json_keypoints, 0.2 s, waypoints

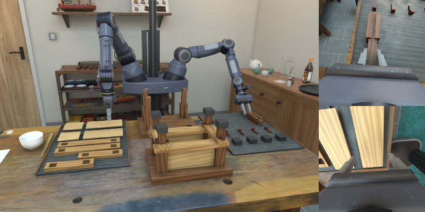R 429 -322 77, 0 0 -100, -100 0 0, 103. L 439 534 33, 71 0 -71, 0 -100 0, 26. Base. Camera 1673 -254 562, -93 16 -34, 18 98 0
{"right": {"points": [428.4, -322.0, 196.8, 490.2, -321.7, 77.0, 367.2, -322.1, 76.7]}, "left": {"points": [353.8, 533.8, 118.0, 438.7, 510.9, 33.2, 438.8, 556.7, 33.3]}, "base": [0.0, 0.0, 0.000]}

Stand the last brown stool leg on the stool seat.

{"right": {"points": [428.2, -322.1, 196.9, 490.0, -321.8, 77.0, 367.0, -322.2, 76.7]}, "left": {"points": [354.1, 534.4, 117.7, 439.1, 524.2, 32.9, 439.1, 544.5, 32.9]}, "base": [0.1, 0.2, 0.000]}
